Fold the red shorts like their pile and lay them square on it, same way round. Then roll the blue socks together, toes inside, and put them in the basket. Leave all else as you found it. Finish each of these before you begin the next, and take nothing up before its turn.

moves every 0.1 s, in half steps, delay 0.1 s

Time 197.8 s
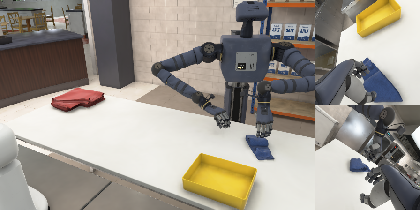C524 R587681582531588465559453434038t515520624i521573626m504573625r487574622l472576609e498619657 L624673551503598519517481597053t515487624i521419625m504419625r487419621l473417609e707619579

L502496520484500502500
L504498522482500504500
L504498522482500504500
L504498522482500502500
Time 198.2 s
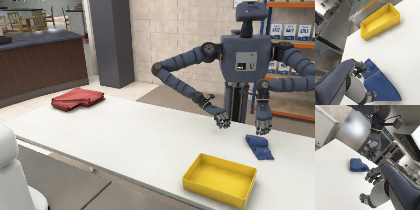C524 R587681582531588465559453434038t515520624i521573626m504573625r487574622l472576609e498619657 L624672555501600506517494598053t515487624i521419625m504419625r487419621l473417609e710619580

L504498522482500502500
L505500524482500504500
L503500524484500504500
L504500516
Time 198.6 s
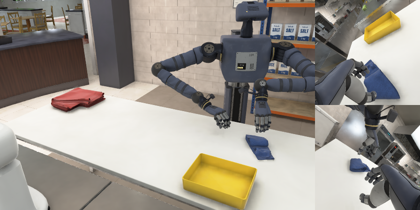C524 R587681582531588465559453434038t515520624i521573626m504573625r487574622l472576609e498619657 L625672560498600492517508598053t515487624i521419625m504419625r487419621l473417609e711622581

L501500506
L500500500500500500500
hold
L500500500
L502504504498502500500
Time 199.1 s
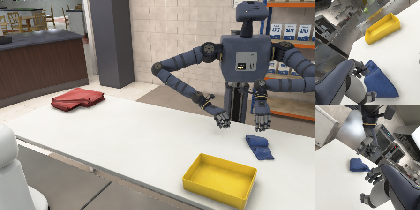C524 R587681582531588465559453434038t515520624i521573626m504573625r487574622l472576609e498619657 L625672560498600492517508598053t515487624i521419625m504419625r487419621l473417609e711622581

L503510508496504500500
L505516509494506501500
L505518511492506501500e511504505
L505520511492506503500
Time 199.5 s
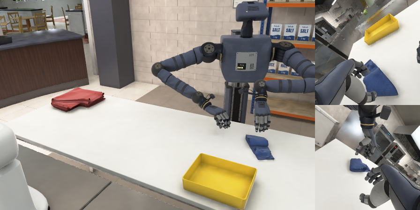C524 R587681582531588465559453434038t515520624i521573626m504573625r487574622l472576609e498619657 L626675562497599487521513597053t515487624i521419625m504419625r487419621l473417609e713623582

L505522511492506503500
L505526511492508501500
L505526508492508501500
L503526506492506503500
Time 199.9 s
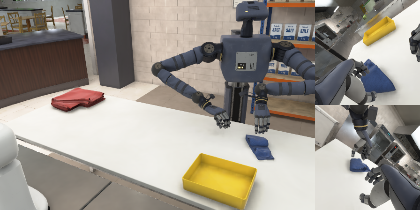C524 R587681582531588465559453434038t515520624i521573626m504573625r487574622l472576609e498619657 L627679564496598482525518595053t515487624i521419625m504419625r487419621l473417609e715626584

L502526502492504503500
L500526500494502503500
L500526500496500500500e498512504
L500524500496500500500e496510502
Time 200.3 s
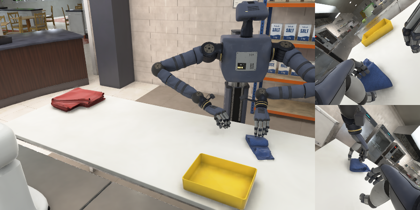C524 R587681582531588465559453434038t515520624i521573626m504573625r487574622l472576609e498619657 L627685564493597478527523593053t515487624i521419625m504419625r487419621l473417609e716630586

L500522498496500500500e498510502
L500518498496500502500e498510504
L500514498
L500508498498500500500
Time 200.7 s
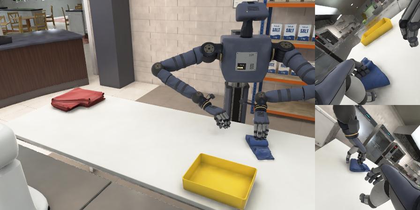C524 R587681582531588465559453434038t515520624i521573626m504573625r487574622l472576609e498619657 L627689564493597475527526593053t515487624i521419625m504419625r487419621l473417609e716632586

hold
hold
hold
Lt500496500i500504500m500504500r500504500l500503500
L502504500t500495500i500505500r500505500l500504500
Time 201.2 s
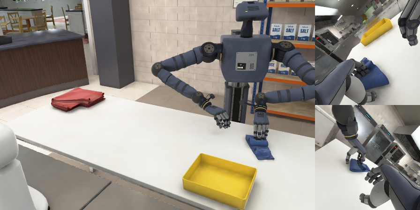C524 R587681582531588465559453434038t515520624i521573626m504573625r487574622l472576609e498619657 L627690564493596475527526593052t515487624i521419625m504419625r487419621l473418609e715632586

L502504502i500505500m500505500r500505500l500504500
L500504502502500500500t500496500i500505500m500504500r500505500l500504500
L500504502t500497500i500504500m500504500r500505500l500504500
Lt500497500i500504500m500504500r500505500l500504500
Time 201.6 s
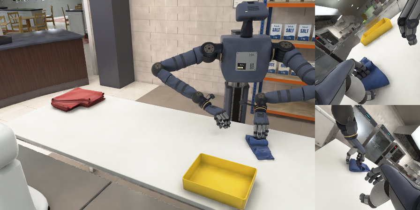C524 R587681582531588465559453434038t515520624i521573626m504573625r487574622l472576609e498619657 L627690564493597475527526593041t515482624i521426625m504425625r487426621l472423609e716632586

L502504502t500497500i500504500m500504500r500505500l500504500
L502504502t500497500i500504500m500504500r500505500l500504500
L502504504t500497500i500504500m500504500r500505500l500505500
L502504504496498500500t500497500i500504500m500504500r500505500l500505500
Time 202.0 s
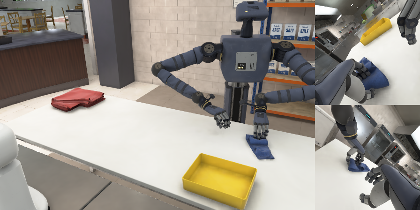C524 R587681582531588465559453434038t515520624i521573626m504573625r487574622l472576609e498619657 L627690564493597475527526593034t515478624i521430625m504429625r487432621l472428609e716632587

L502504504492498503500t500497500i500504500m500505500r500505500l500505500
L503504506490500503500t500497500i500504500m500505500r500505500l500506500
L503504506488500501500t500497500i500504500m500505500r500505500l500506500
L502506504488500503500t500497501i500505500m500505500r500505500l500506500
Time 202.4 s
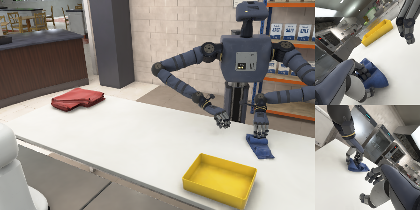C524 R587681582531588465559453434038t515520624i521573626m504573625r487574622l472576609e498619657 L627690565491595470526532591025t515475624i521434625m504434625r487438622l472435609e716634588

L502506504486500504500t500497501i500505500m500505500r500505500l500506500
L503506506484500504500t500497501i500505500m500505500r500505500l500506500
L503508506481500506500t500496500i500505500m500506500r500506500l501506500e497516508
L503508506479500506500t500495500i500506500m500506500r500506500l501506500
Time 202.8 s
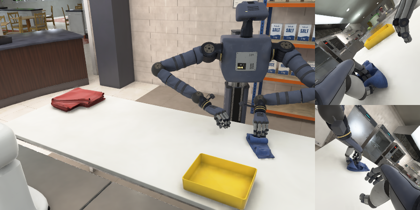C524 R587681582531588465559453434038t515520624i521573626m504573625r487574622l472576609e498619657 L627690566488591459525542587015t515469624i521439626m504439626r487443622l472443610e716637589

L500506504486500504500t500496500i500506499m500506499r500506500l500506500
Lt499496500i500507499m500507499r500506499l500506500
Lt500496500i500507499m500507499r501505499
Lt500499500i500506500
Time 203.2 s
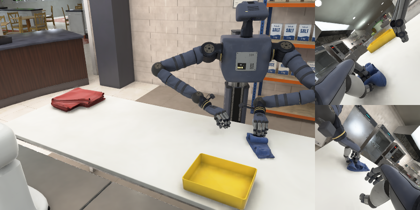C524 R587681582531588465559453434038t515520624i521573626m504573625r487574622l472576609e498619657 L627690566486587452524550583006t515466625i521444626m504445626r487450622l472450610e716639590

Li500507499m500507499
L502506500i500508498m500502499r500502500
Lt501481494i499512495m501507496
Lt504465485i497519491m501511494
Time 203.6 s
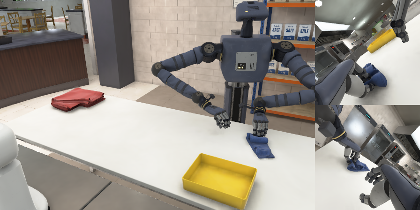C524 R587681582531588465559453434038t515520624i521573626m504573625r487574622l472576609e498619657 L627690566486586452524550583004t515466625i522448626m504447626r487452622l472452610e716639590

Lt506454474i496525486m501515492
hold
Li496526487
L500504500500500500500
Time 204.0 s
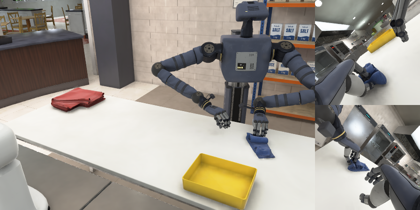C524 R587681582531588465559453434038t515520624i521573626m504573625r487574622l472576609e498619657 L628690566486587452524550583001t517463624i522447626m509448626r487452622l472452610e716639590

hold
Li497527486
L500498498506500497500
L500490498516498496500
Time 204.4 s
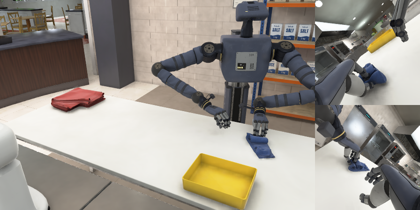C524 R587681582531588465559453434038t515520624i521573626m504573625r487574622l472576609e498619657 L628690566487587453524549584001t517463624i522447626m509448626r487452622l472452610e716638590

L500484496522498496500
L498480496521498494500
L500480496521498494500
L500480496522498496500e498474486
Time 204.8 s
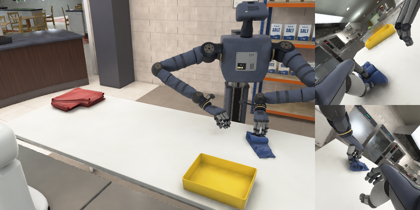C524 R587681582531588465559453434038t515520624i521573626m504573625r487574622l472576609e498619657 L627687566491594467525534591001t517463624i522447626m509448626r487453622l472452610e716634588

L499482494522498498500e498472486
L499484492522498498500
L499484490522496498500
L499484488522496498500
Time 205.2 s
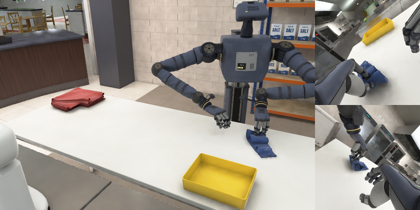C524 R587681582531588465559453434038t515520624i521573626m504573625r487574622l472576609e498619657 L627683565494599485523516596001t517464624i522447626m509448626r487453622l472452610e716629585

L498484486522496498500
L500486484522498498500
L500488484522498500500
L500490482520496500500
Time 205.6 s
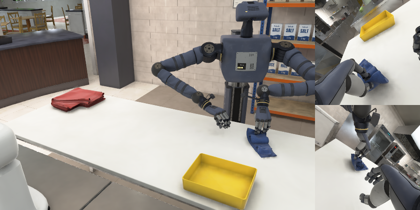C524 R587681582531588465559453434038t515520624i521573626m504573625r487574622l472576609e498619657 L627681562495600499522502598001t517464624i522447626m509448626r487453622l472452610e716625584

L500490482522496498500
L500490480522498498500e493480491
L497490476522498500500e493478491
L499492474522496500500
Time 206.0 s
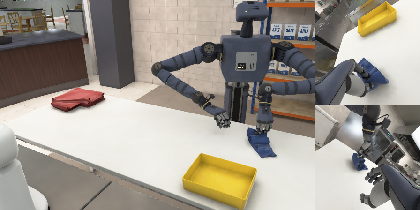C524 R587681582531588465559453434038t515520624i521573626m504573625r487574622l472576609e498619657 L627679559496599515519486597001t517464624i522447626m509448626r487453622l472452610e715621582

L499494472520496498500
L499496472520498498500
L499496474522498498500
L499498474522496498500
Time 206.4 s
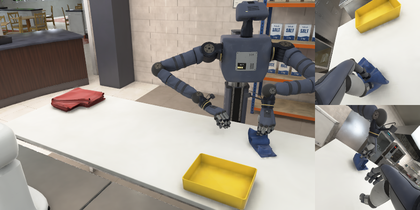C524 R587681582531588465559453434038t515520624i521573626m504573625r487574622l472576609e498619657 L627677553497595531517470594001t517464624i522447626m509448626r487453622l472452610e712619580

L497502474522496498500
L499504474520498498500
L499506474520498496500
L499506474522496496500
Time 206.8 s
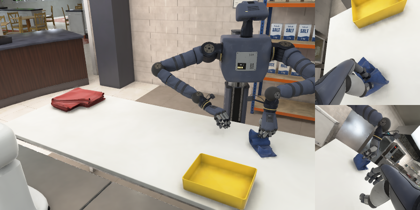C524 R587681582531588465559453434038t515520624i521573626m504573625r487574622l472576609e498619657 L627678548498589545514455588001t517464624i522447626m509448626r487453622l472452610e706619579

L499508474522496496500
L501510474519496494500
L499510474519496494500
L497512474519496494500
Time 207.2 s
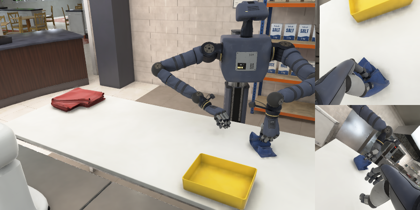C524 R587681582531588465559453434038t515520624i521573626m504573625r487574622l472576609e498619657 L626680543500581559509441580001t517464624i522447626m509448626r487453622l472452610e697619577

L497514474519496494500
L499518476519496494500
L501522476519496494500
L499524476519494494500
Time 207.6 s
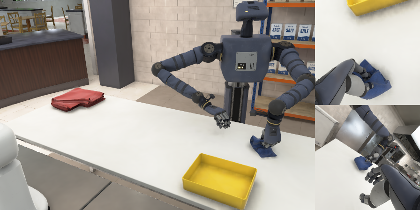C524 R587681582531588465559453434038t515520624i521573626m504573625r487574622l472576609e498619657 L626684537501569572504428569001t516464624i522448626m509448626r487453622l472452610e684620577

L500518482513496494500
L499508492506498497500
hold
hold
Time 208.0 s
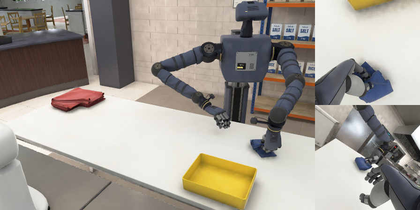C524 R587681582531588465559453434038t515520624i521573626m504573625r487574622l472576609e498619657 L626685536501566575502424566001t516464625i522448626m509448626r487453622l472452610e674620578

hold
L502500500
hold
hold
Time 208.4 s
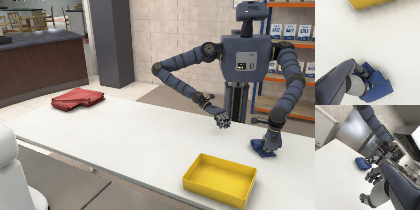C524 R587681582531588465559453434038t515520624i521573626m504573625r487574622l472576609e498619657 L626685536501566575501425566001t516464624i522448626m509448626r487453622l472452610e674620578

hold
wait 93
L500490496498500500500t505457476
L499480492494500499500t503466483i498516492m496507495r499493501l498493501
L501476490488500499500t500495497i500492500m496489500r499482502l496479503
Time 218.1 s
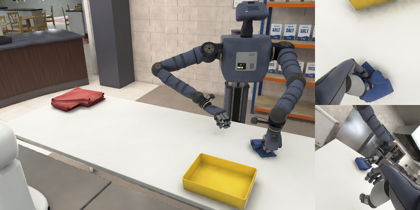C524 R587681582531588465559453434038t515520624i521573626m504573625r487574622l472576609e498619657 L626684535501567574501426567001t516464625i522448626m509448626r487453622l472451610e675619578

L501480488484500500500t499523501i500471500m497471500r498467501l500466500
L501480488484500500500t499532500i499469499m498470499r500469499l501472499
L499482492482500502500t499531500i499475498m499477499r502481498l502483498
L500484496482500502500t500513499i499490499m499491499r502491498l502492498e540486494
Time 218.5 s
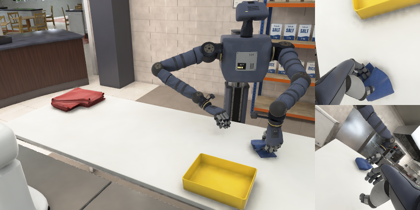C524 R587681582531588465559453434038t515520624i521573626m504573625r487574622l472576609e498619657 L626680532502575566501434575051t515486625i521419626m504419626r486419623l471418611e683617577

L502486502484502500500t500502500i500498500
L500484504484502500500
L499484506482502502500
L501486506482500502500
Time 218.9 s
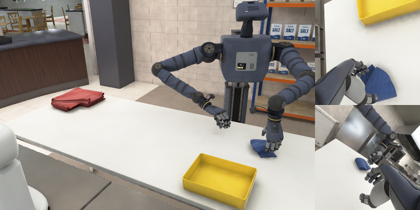C524 R587681582531588465559453434038t515520624i521573626m504573625r487574622l472576609e498619657 L626677532502583555503444583063t515492625i521414625m504414625r488414621l472412609e690614576

L501486508482500500500
L501486508484502500500
L499488510484502502500
L501488510482502502500
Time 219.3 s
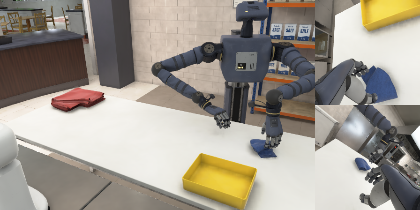C524 R587681582531588465559453434038t515520624i521573626m504573625r487574622l472576609e498619657 L626674534502590544504456590063t515492625i521414625m504414625r488414621l472412609e697613576

L501490510482502500500
L501492510484502500500
L499494510484502500500
L501496510482502502500
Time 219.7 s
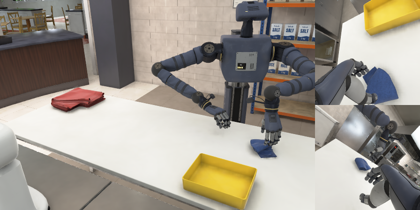C524 R587681582531588465559453434038t515520624i521573626m504573625r487574622l472576609e498619657 L626672535502595532505468595063t515492625i521414625m504414625r488414621l472412609e701612576

L499496512482502502500
L501496512484502502500e518492502
L502496514484502502500
L500496514484502500500
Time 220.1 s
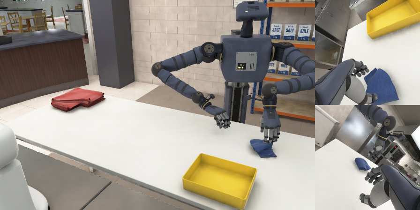C524 R587681582531588465559453434038t515520624i521573626m504573625r487574622l472576609e498620657 L626671537501598519507481598063t515492625i521414625m504414625r488414621l472412609e705611577

L500498516482502500500
L500498516482502502500
L502498516484502502500
L502498518484502502500
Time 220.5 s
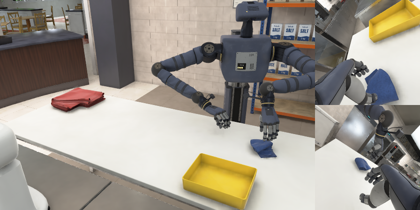C524 R587681582531588465559453434038t515520624i521573626m504573625r487574622l472576609e498619657 L626671540500600505508495600063t515492625i521414625m504414625r488414621l472412609e708612578

L500500518482502502500
L500500518482504500500
L500500518484504500500
L501500512
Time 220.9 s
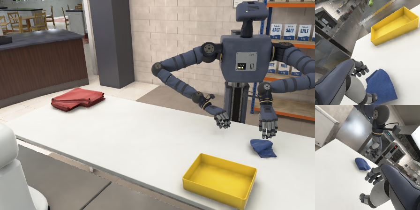C524 R587681582531588465559453434038t515520624i521573626m504573625r487574622l472576609e498619657 L626671544499600491511509599063t515492625i521414625m504414625r488414621l472412609e710613578

hold
hold
hold
L500504504498500502500
L503510508
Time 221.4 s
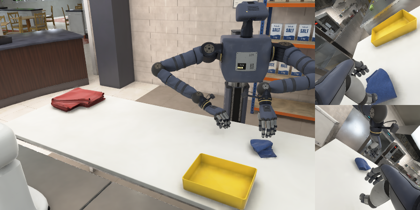C524 R587681582531588465559453434038t515520624i521573626m504573625r487574622l472576609e498619657 L626671544499599490511510599063t515492625i521414625m504414625r488414621l472412609e710614579

L505516511498502500500
L506518513496502500500e502502502
L506520515496502500500e504508504
L504522514494502501500e507516505
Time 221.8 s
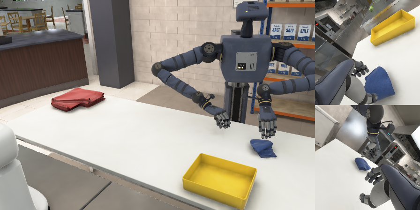C524 R587681582531588465559453434038t515520624i521573626m504573625r487574622l472576609e498619657 L627674547498599487512513598063t515492625i521414625m504414625r488414621l472412609e711616579

L503526512496502500500e505518506
L503528508496502500500e502514504
L503528506494502501500
L500528504494502501500
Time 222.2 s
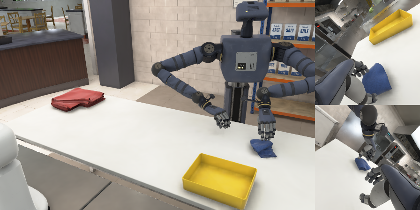C524 R587681582531588465559453434038t515520624i521573626m504573625r487574622l472576609e498620657 L628680549498599484513516598063t515492625i521414625m504414625r488414621l472412609e712619580

L500528502496502500500
L500528500496500500500
L500524498494500501500
L500522498
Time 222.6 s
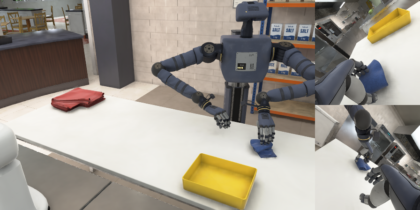C524 R587681582531588465559453434038t515520624i521573626m504573625r487574622l472576609e498619657 L628686549497598480514521597063t515492625i521414625m504414625r488414621l472412609e711623581

L500518498496500500500
L500516500
hold
hold
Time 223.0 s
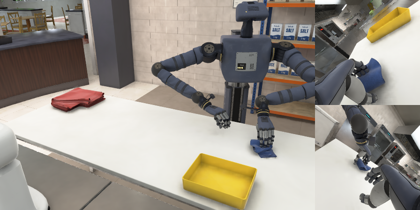C524 R587681582531588465559453434038t515520624i521573626m504573625r487574622l472576609e498619657 L628689548497597478514522596063t515492625i521414625m504414625r488414621l472412609e711625582

hold
Lm501500501
Lt500492500i500508500m501508500r500509500l500509500
L500502500498500500500t500488500i500512500m500512500r500512500l500512500
Lt500489500i500512500m500512500r500512500l500511500
L500504502498500500500t500490500i500512500m500512500r500512500l500510500
